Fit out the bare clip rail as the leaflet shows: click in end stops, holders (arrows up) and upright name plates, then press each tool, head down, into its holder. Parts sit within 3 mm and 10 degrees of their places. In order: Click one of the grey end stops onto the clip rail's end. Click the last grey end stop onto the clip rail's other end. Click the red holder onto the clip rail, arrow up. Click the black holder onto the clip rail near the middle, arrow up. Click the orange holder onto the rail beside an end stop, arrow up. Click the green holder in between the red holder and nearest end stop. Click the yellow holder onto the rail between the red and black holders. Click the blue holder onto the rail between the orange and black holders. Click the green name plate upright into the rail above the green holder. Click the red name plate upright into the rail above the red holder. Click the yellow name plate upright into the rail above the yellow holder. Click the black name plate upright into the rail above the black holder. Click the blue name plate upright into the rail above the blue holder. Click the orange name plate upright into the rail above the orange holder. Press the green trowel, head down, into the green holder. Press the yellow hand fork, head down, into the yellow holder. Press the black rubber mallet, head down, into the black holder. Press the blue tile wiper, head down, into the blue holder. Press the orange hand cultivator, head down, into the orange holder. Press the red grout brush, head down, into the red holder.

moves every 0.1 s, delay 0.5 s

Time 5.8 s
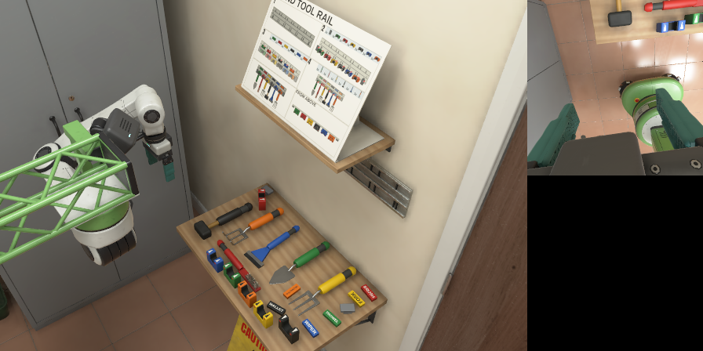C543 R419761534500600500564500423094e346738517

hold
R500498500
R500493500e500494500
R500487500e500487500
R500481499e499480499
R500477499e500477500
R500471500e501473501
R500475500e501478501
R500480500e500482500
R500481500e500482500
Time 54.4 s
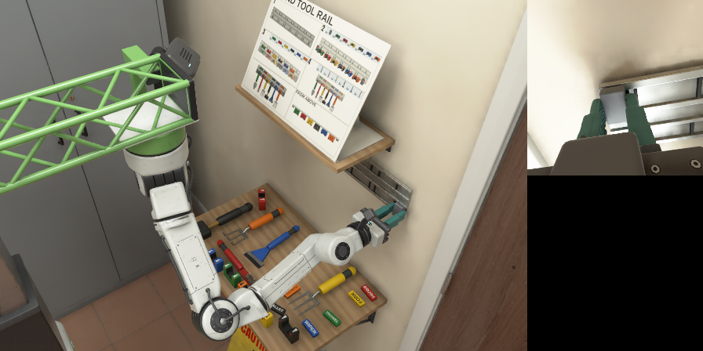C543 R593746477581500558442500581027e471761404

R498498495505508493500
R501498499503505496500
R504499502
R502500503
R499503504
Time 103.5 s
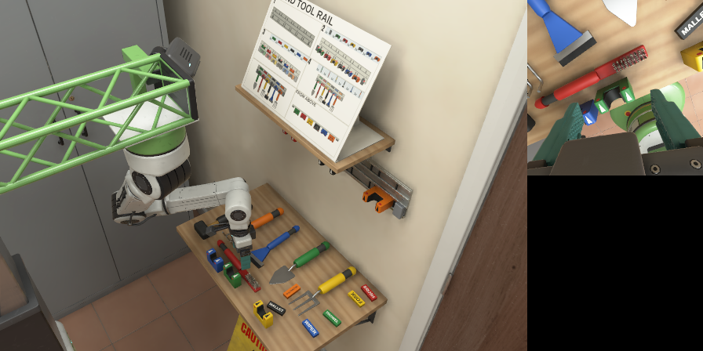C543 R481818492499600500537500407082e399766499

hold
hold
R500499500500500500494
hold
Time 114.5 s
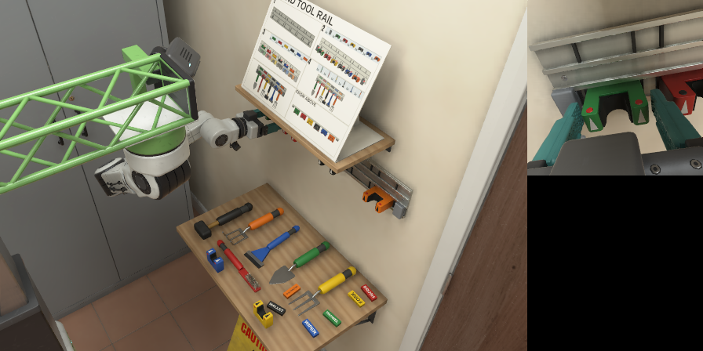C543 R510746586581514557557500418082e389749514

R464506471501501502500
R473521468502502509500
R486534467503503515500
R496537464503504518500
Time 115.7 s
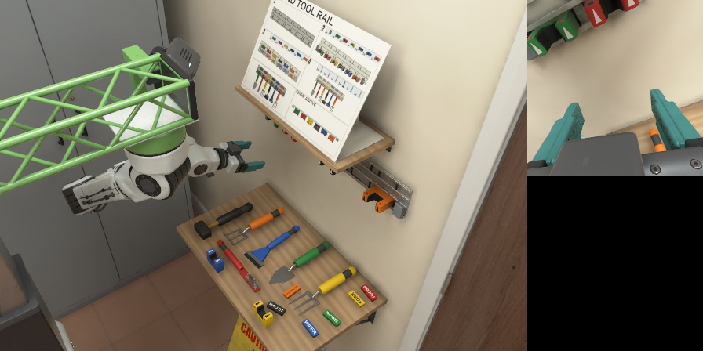C543 R494765556576536553547525415082e372747493

R503521463501509517500e509504510
R502521463501509517500
R503521463500509517500
R503521463500510516500
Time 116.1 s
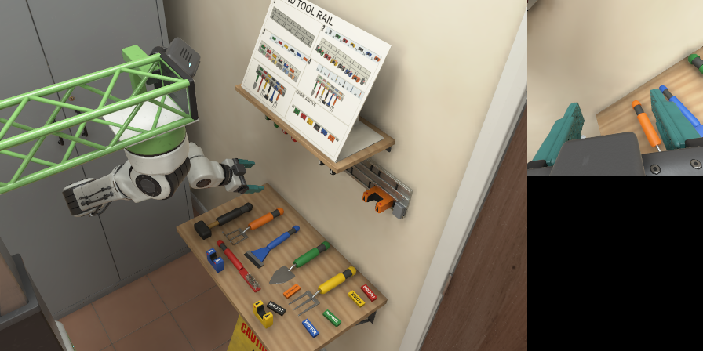C543 R495776540569553548531539413082e372748492

R503520463500510516500
R503520463499511516500
R503520463499511516500e527515515
R503520463499511515500e529517512
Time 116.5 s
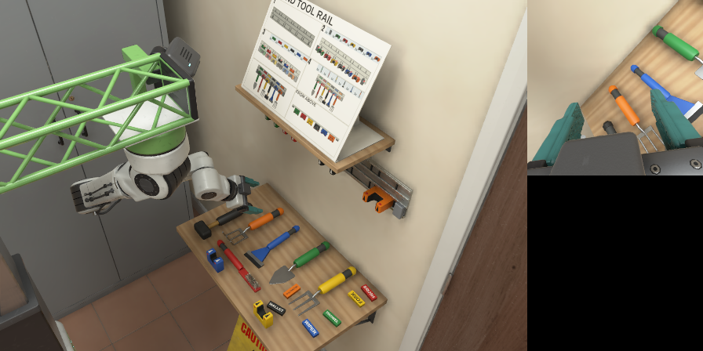C543 R495785524560568542510546412082e376750495

R504520462498512515500e532518510
R503520462497512515500
R503520462497512514500
R503520461497513514500
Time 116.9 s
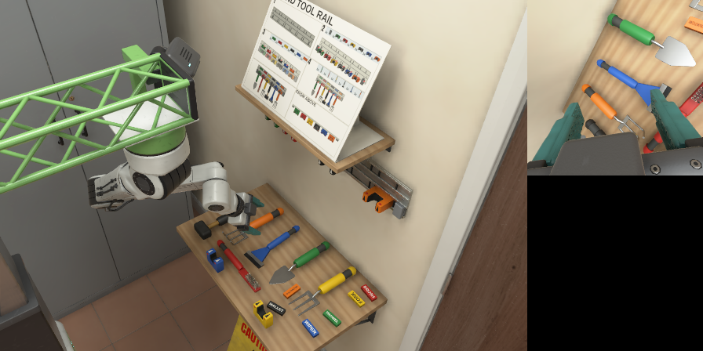C543 R496793509549581534485546412082e384753503

R504521461497513514500e535519498
R504522461496513513500e533519493
R504522460495513512500e532518491
R504523460495513512500e532517489
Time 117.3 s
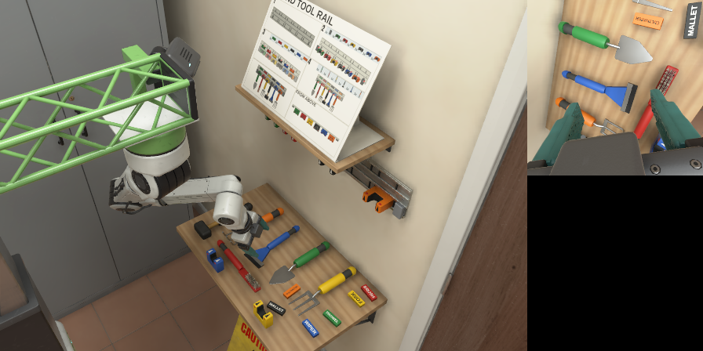C543 R497802493535590524461538416082e397760507

R504525459494514512500e532515489
R504529459493514512500e534511495
R503530464494513510500e531509495
R502526476495509507500
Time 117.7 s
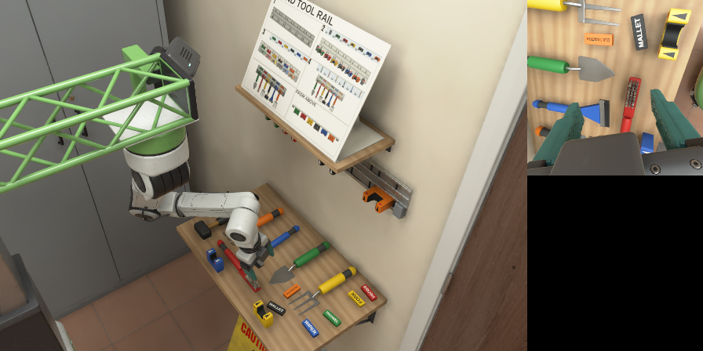C543 R498811477521597515440525424082e411767507

R501520488497505504500
R500511496
hold
hold
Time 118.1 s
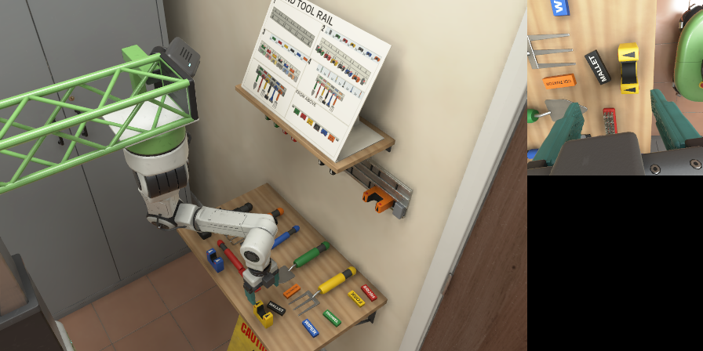C543 R500823460506600504423507437082e425774503

hold
hold
R500500500500500500460
R500500500500500500460
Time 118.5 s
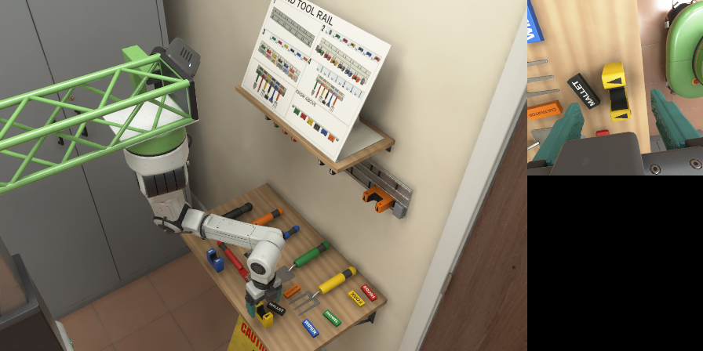C543 R500830455500600501419500442082e431776501

R500500500500500500460
hold
hold
R500499500500500500465
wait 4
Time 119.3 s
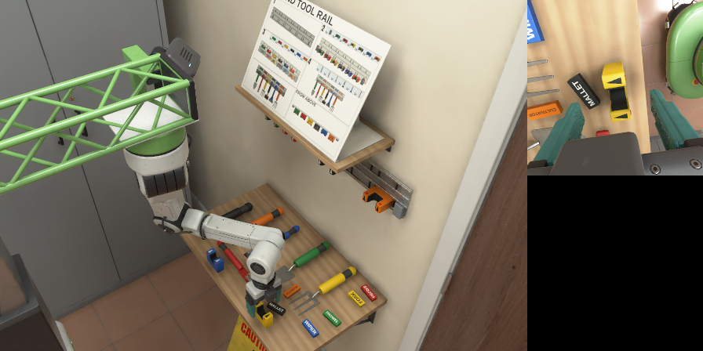C543 R500830455500600500419501442076e430775501

R500503500
R499512499499501500500
R498521498
R499528499e498501497
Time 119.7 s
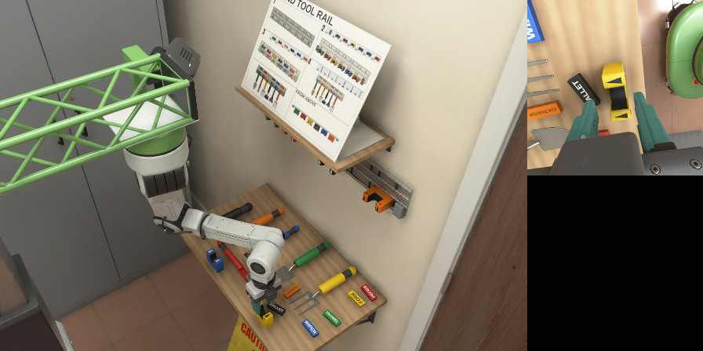C543 R500830455500600500419501442042e430775501

R500528499e499502495
R500522499e500502496
R499513500
R500506501
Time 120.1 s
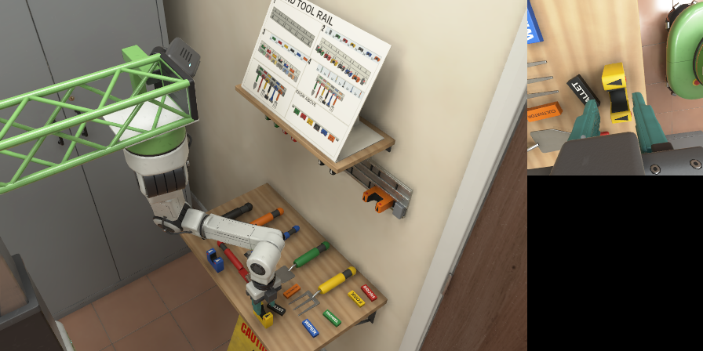C543 R500832455500600500418500442041e430775501

hold
hold
R500499500500500500460
hold
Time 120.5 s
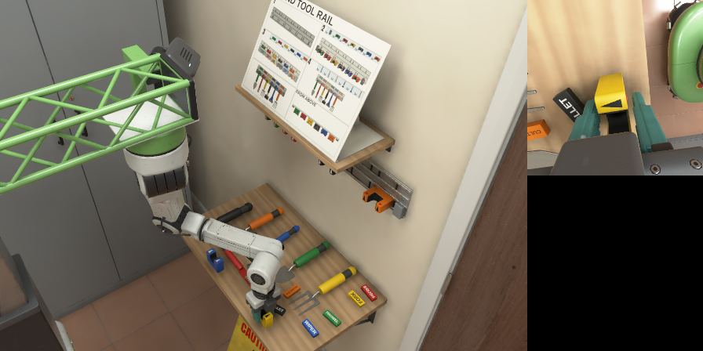C543 R500843454500600500418500443041e430776500

hold
hold
hold
hold
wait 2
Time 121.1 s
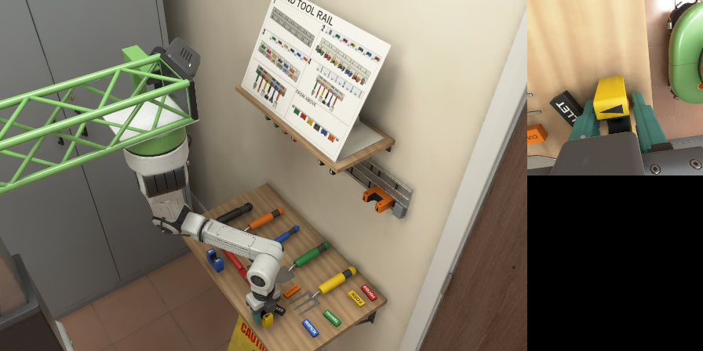C543 R500844454500600500418500443041e430776500

hold
R500494499
R500484500
R506472506502500497500
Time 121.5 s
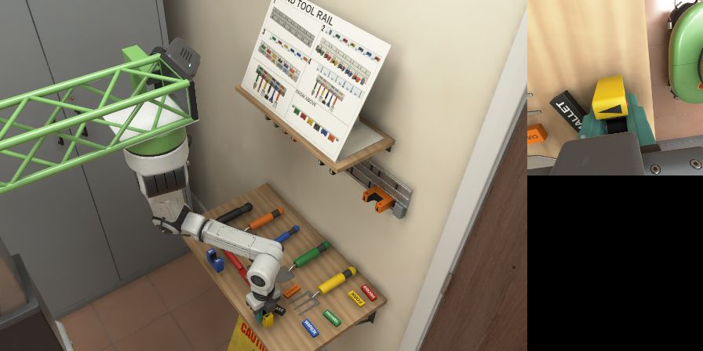C543 R500844454500600500418500443027e430776500

R515463517506500493500e500497506
R520459526509500489500e499495508
R521459532511499487500e497492513
R520461535512499485500e495490516
R518462536512500485500e493488518
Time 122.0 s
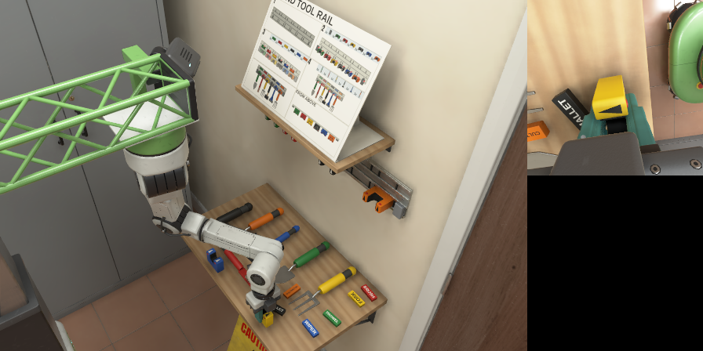C543 R500841454500600500418500443026e430776501

R516463536512500485500e491487519
R515464536512500485500e490486519
R513465535512499484500e488485518
R512465535512499484500e486484518
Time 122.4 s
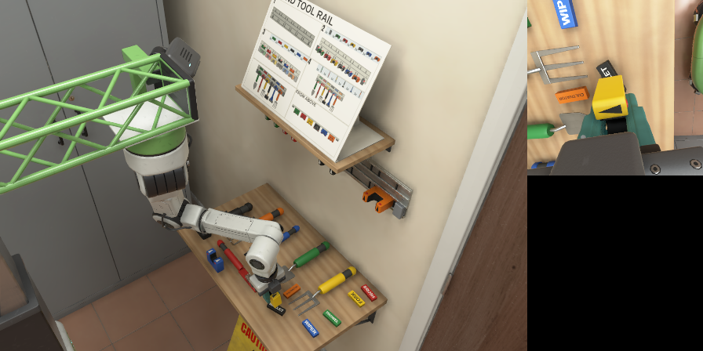C543 R507825464515598510420518443026e429773505

R511465535512500485500e486483517
R511465535512500485500e485483516
R511465534511500484500e484482514
R510466535511500484500e481481513
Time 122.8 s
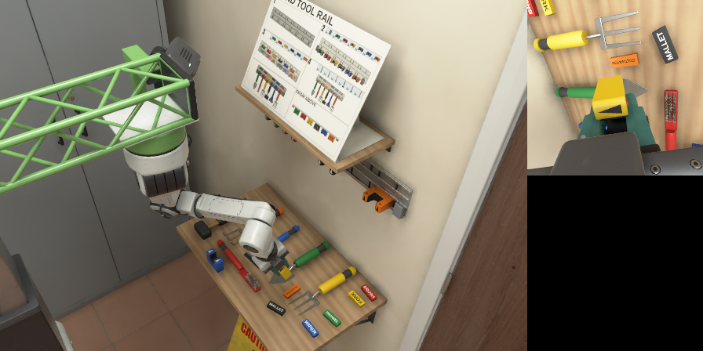C543 R514809479536590526427544448026e426768512

R510466535512500485500
R509465535512499485500
R509464534512499484500
R508464535512500484500
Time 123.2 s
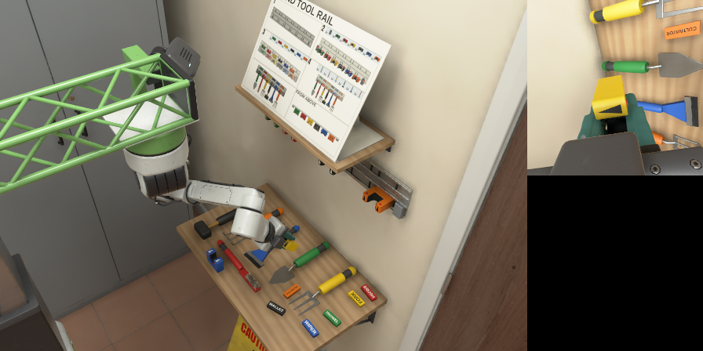C543 R520793495556572542442570458026e419759521

R508464536512500484500
R509464537511500485500
R509464538511500485500
R509463539512500484500
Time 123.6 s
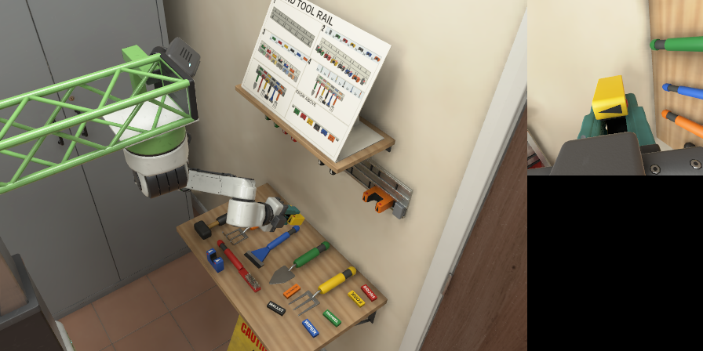C543 R524780508568553551457585469026e414754525

R511463540512500484500
R514463542512500485500
R515472536509500488500
R515485524505500493500
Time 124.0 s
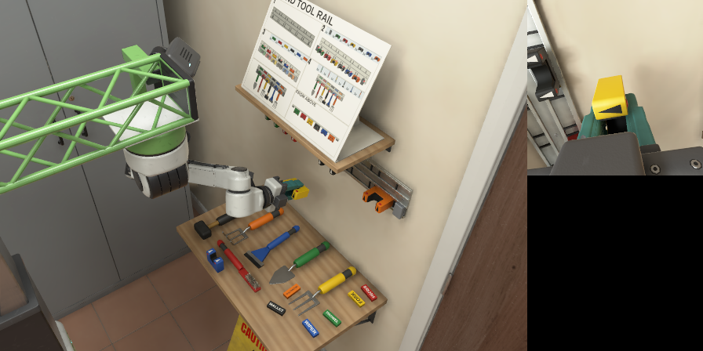C543 R528765523577527557478596484026e407747527

R511495512502500497500
R506499504
hold
hold
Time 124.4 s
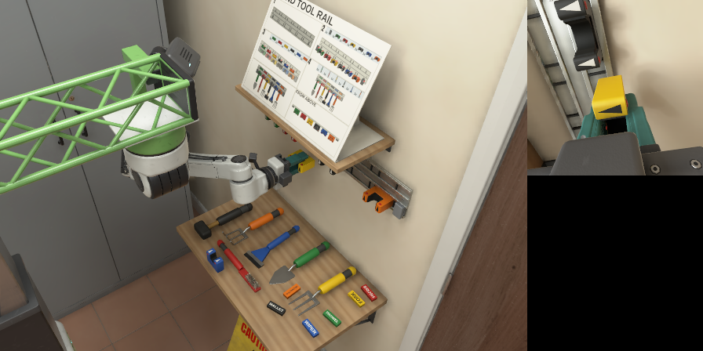C543 R534750540580500560500600500026e404745528

hold
R503499502500499499500
R506499504
R507499504
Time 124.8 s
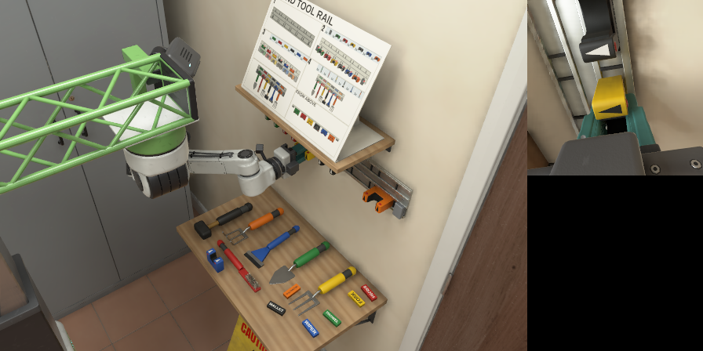C543 R538746547580492559507600505026e408747528

R506500504
R504501501
R503503498
R503502499498501503500
R503500500496503506500
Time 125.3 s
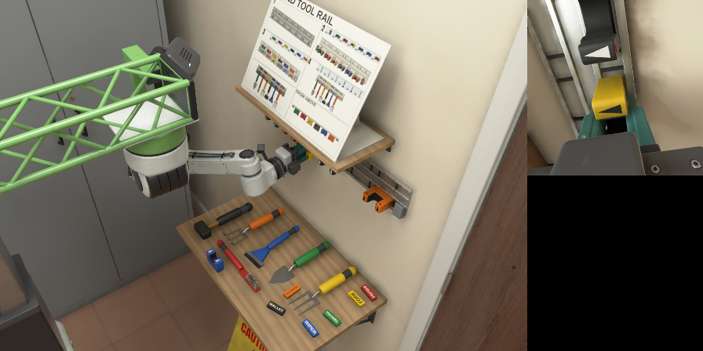C543 R540746548579491560508600505026e410747529

R503499501496503505500
R502499501498502503500
hold
hold
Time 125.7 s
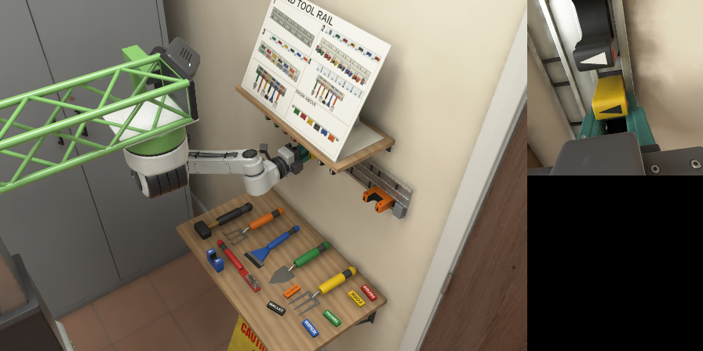C543 R541747548579491560508600505026e411748528

hold
R503499502
R505499503
R506499505
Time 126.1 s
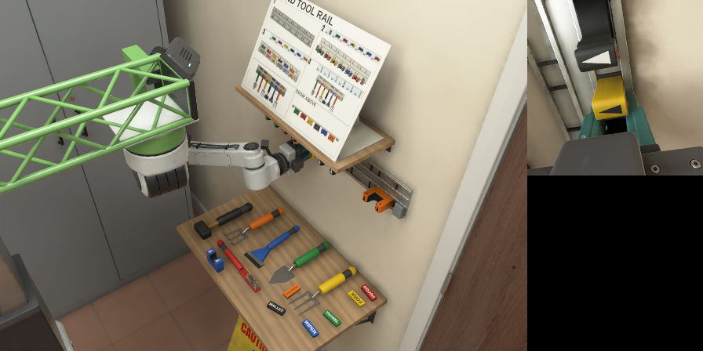C543 R542746549581499558501600501026e412741534

R508499506500500500500
hold
hold
R504499503
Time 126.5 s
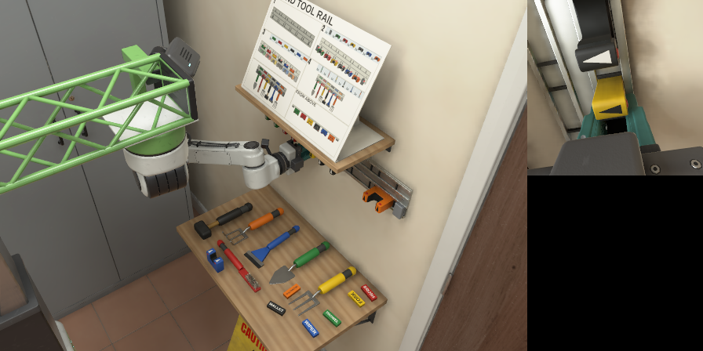C543 R542746549582500558500600500026e412741534

R501499501
R501499500
hold
hold
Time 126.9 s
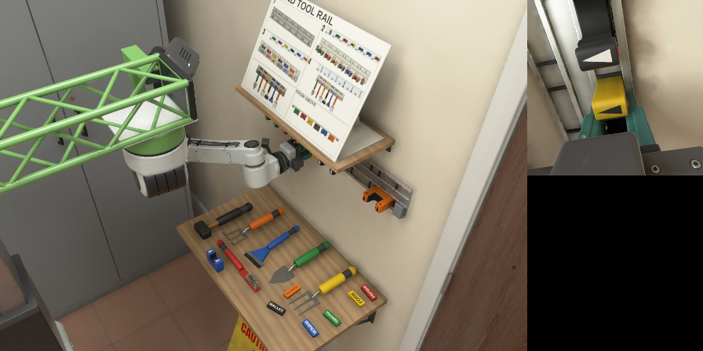C543 R543746549582500557500600500026e412740534

R500500500500500500500
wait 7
R500500500500500500540
R500500500500500500540
R500500500500500500540
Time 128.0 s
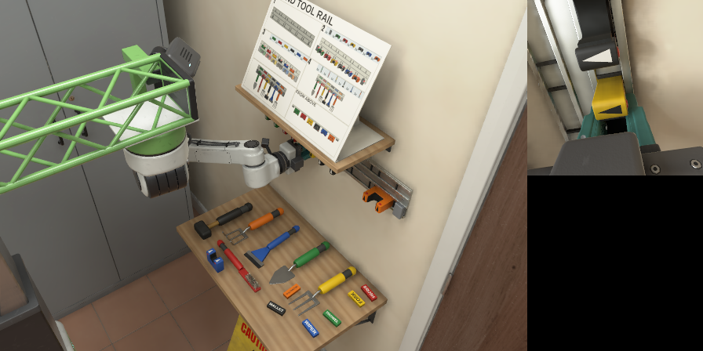C543 R543746549582500557500600500026e412740534

R500500500500500500540
R500499500500500500540
R499499500500500500540
R500499500500500500537
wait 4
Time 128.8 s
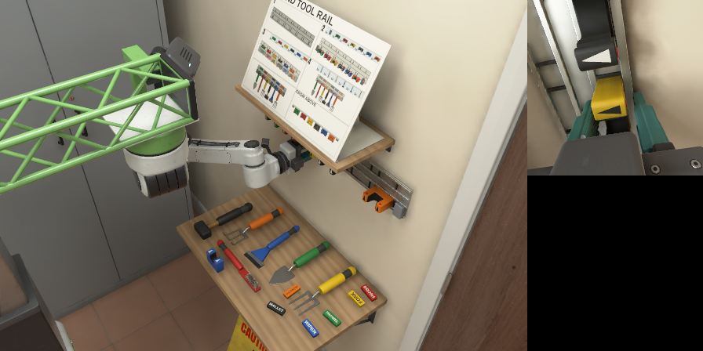C543 R543747549582500557500600500048e412740534

hold
R497500498
R488500491
R477501482501500501500
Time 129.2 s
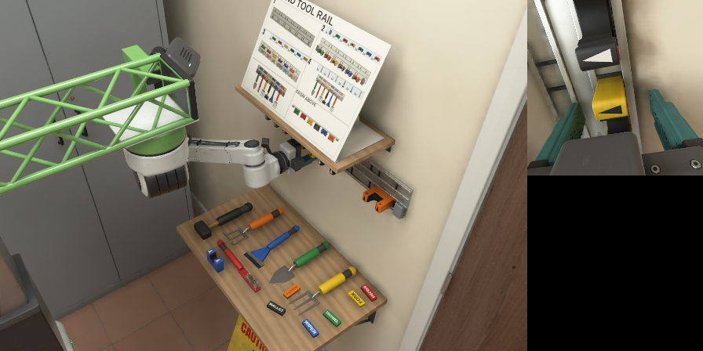C543 R543746549582500557500600500084e412740534

R464505474502500507500
R458509471502500513500
R464513476502501515500
R473517484502501516500e475498485
R478518489502502516500e471536453
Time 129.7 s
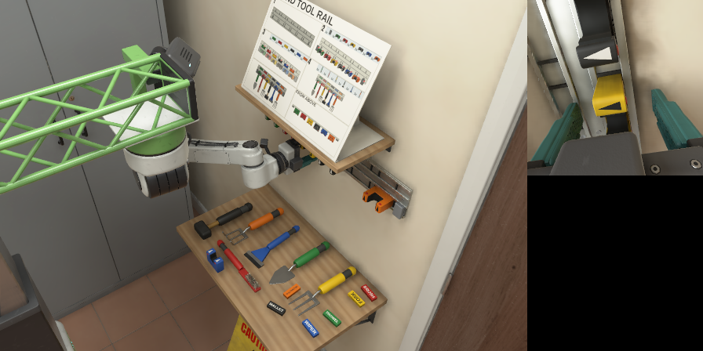C543 R541746548582500557500600500085e410741533

R479517488502502515500e472556431
R475520487502503518500e477550426
R470526484503505523500e483539426
R466531483503508526500e486528434
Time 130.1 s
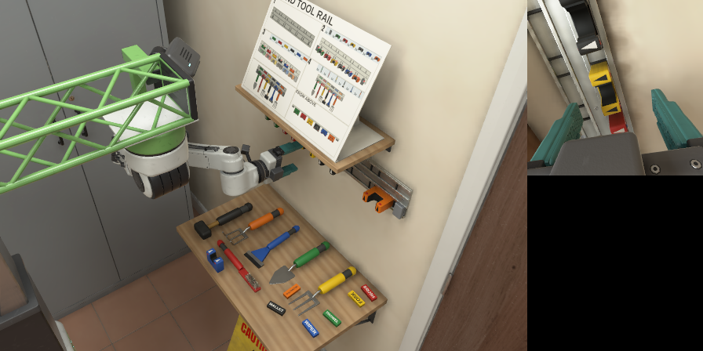C543 R525750538581510557486599503085e397734531

R465534482503510528500e490519444
R465537482502511529500e490506464
R465538482501513529500e485489491
R464539483500514529500e480474515
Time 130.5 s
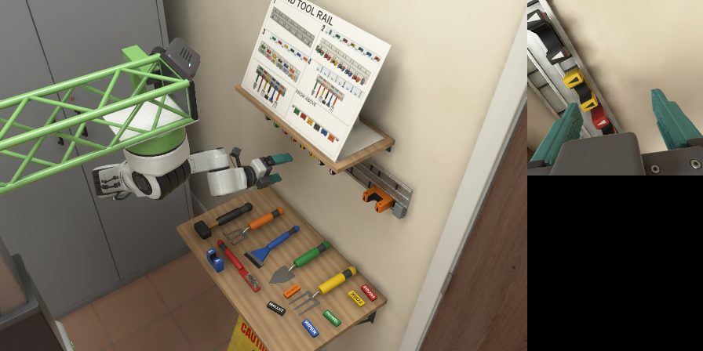C543 R515758533578528556463592507085e386752507

R464539484500515529500e481468527
R464539484499517528500e485467532
R465539484498518527500e490469533
R465540484496518525500e495471534
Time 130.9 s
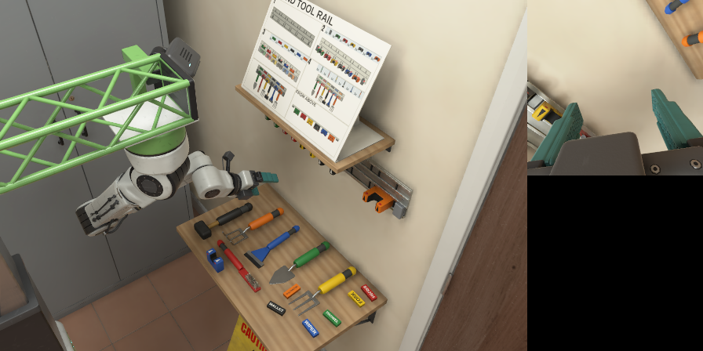C543 R501771526569553549432572518085e380760484

R466540484495519524500e500473534
R466542485494520523500e505476534
R467543485493520522500e511481534
R469546485491521521500e517488534
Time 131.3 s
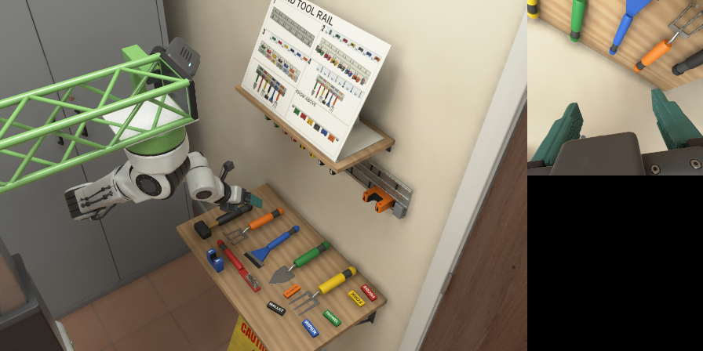C543 R486787519552578536416540536085e373748492

R471549486490521520500e525494534
R478544490491517516500e525501527
R488533494494512511500e520506517
R495519497496506505500
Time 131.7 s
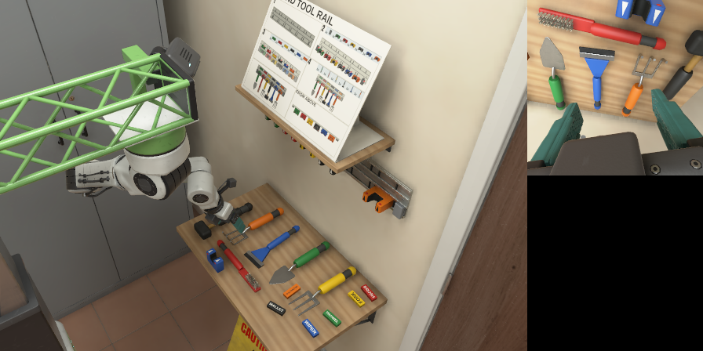C543 R470807512526595518421510561085e373735509

R499508499498502502500
hold
hold
hold
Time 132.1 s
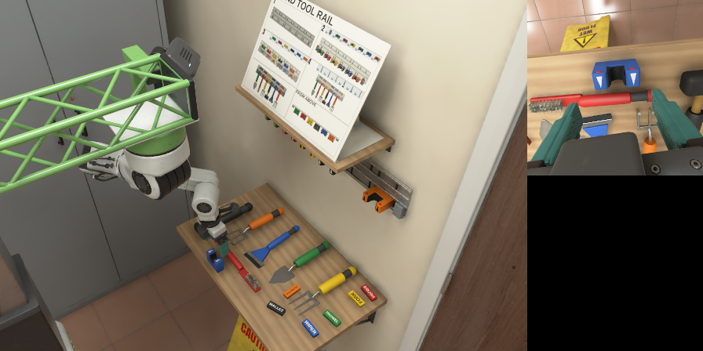C543 R460824508505600503437501578085e381734518

R499506500501500500500
R498514500
R499519500
R499520501e504510496
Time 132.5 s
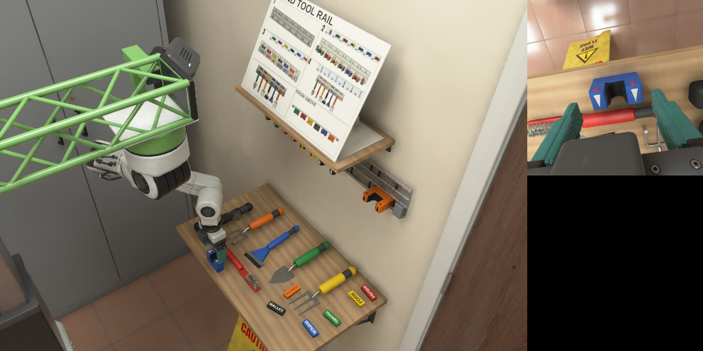C543 R458829507500600499442500581085e384736520

R500515500e503508496
R500509500e502505497
R500504500
hold
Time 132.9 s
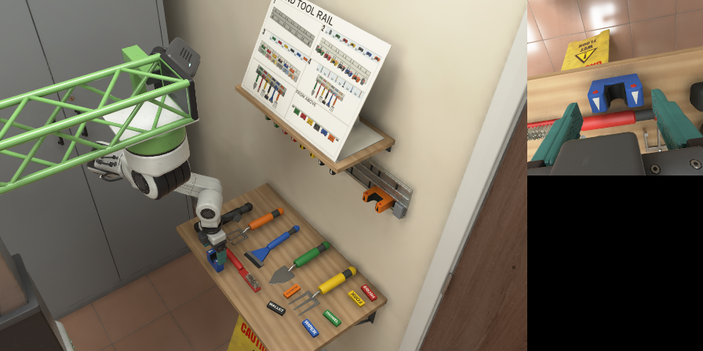C543 R458833507500600500442500581085e385738520

hold
hold
R500500500500500500460
R500500500500500500460
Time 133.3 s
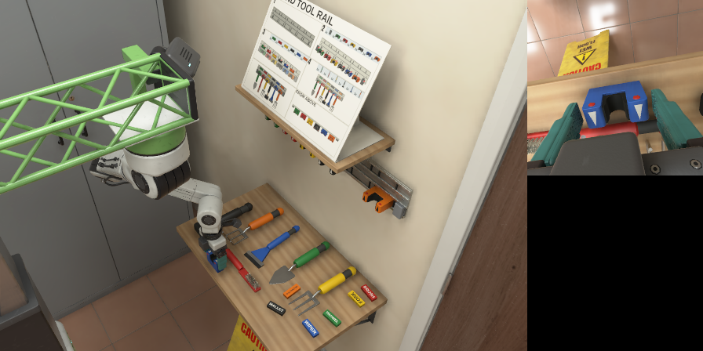C543 R458838507500600500442500581085e386740519

R500500500500500500460
hold
R500499500500500500460
R500499500500500500460
R500500500500500500490
R500500500500500500490
R500494500500500500490
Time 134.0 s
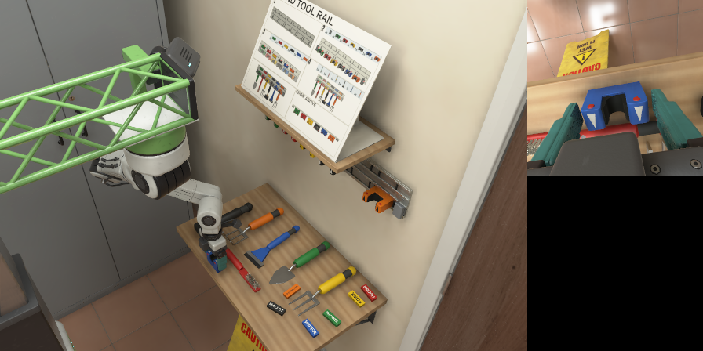C543 R458839507500600500442500581083e386740519

R500485500
R506478492e499496503
R518476479e507507502
R529479468e518519501
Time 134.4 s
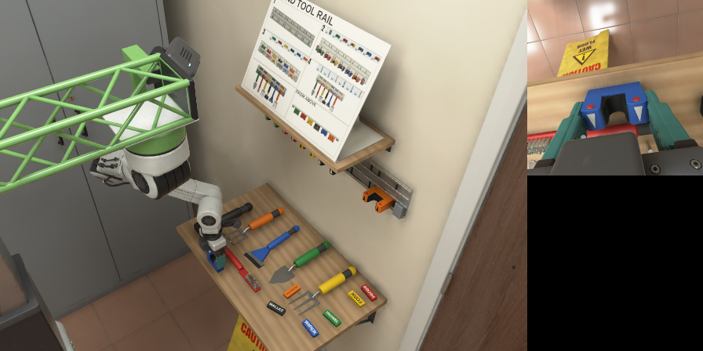C543 R458839507500600500442500581069e386740519

R533484463e527527500
R535490461e533533497
R535493460e536535494
R535495459e539535490
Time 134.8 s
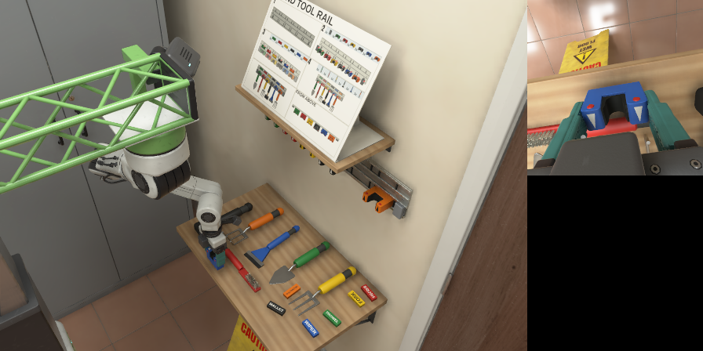C543 R459834506500600500442500581069e385738520

R535496460500501500500e541535486
R535497460e542535482
R535498460e542533478
R535499460e542531474
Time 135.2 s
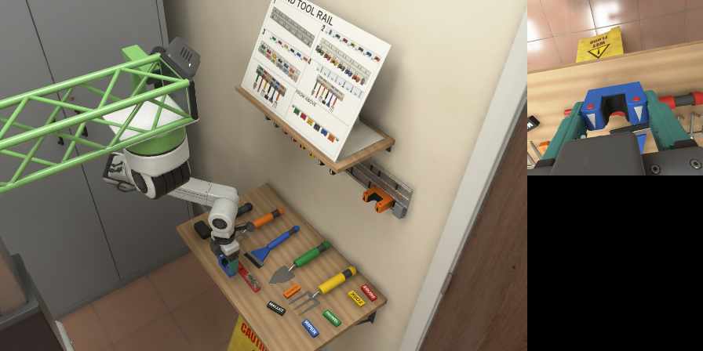C543 R472827491500600500442500581069e395749519

R536500460
R535501460e545521476
R535502460
R535506460
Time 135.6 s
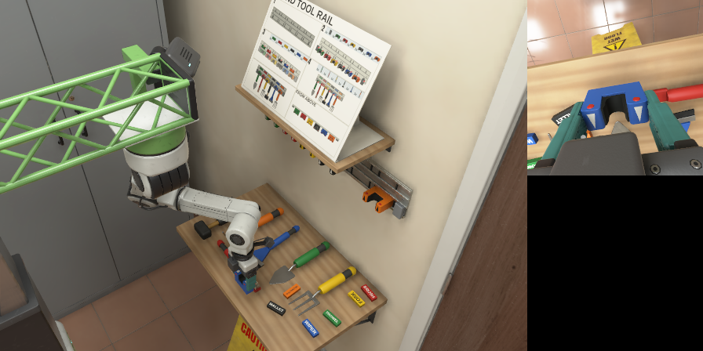C543 R486825474500600500443500582069e412764513

R535509460e529519454
R528512468e520514459
R517515481e510507475
R508513492e503502491
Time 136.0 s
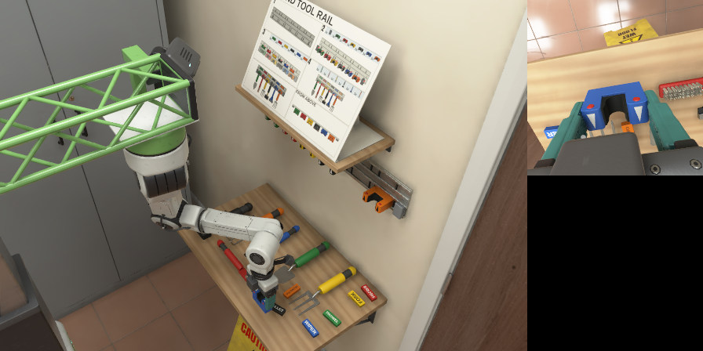C543 R501825457500600500443500582069e431775502

Re500501498
hold
hold
hold
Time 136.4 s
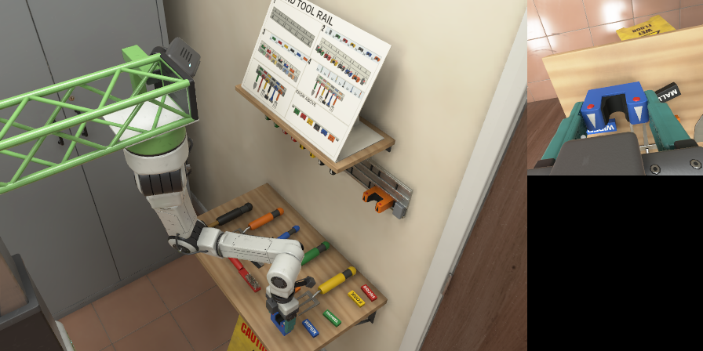C543 R515830440499600500443499582069e444783482

R501507501499499500500
R501514502
R501515501
R500511500
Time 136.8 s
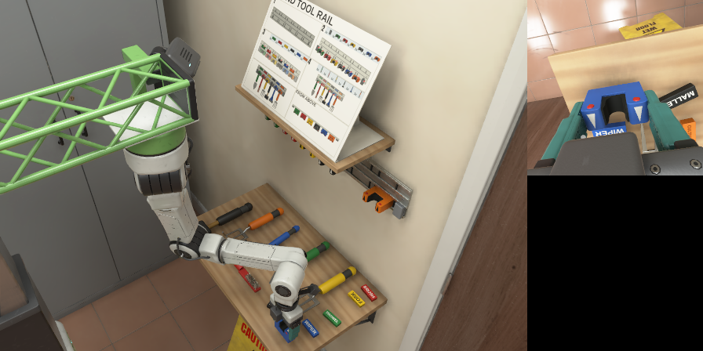C543 R516832439500600500443500582069e444783482

R500507499
R500504500
hold
hold
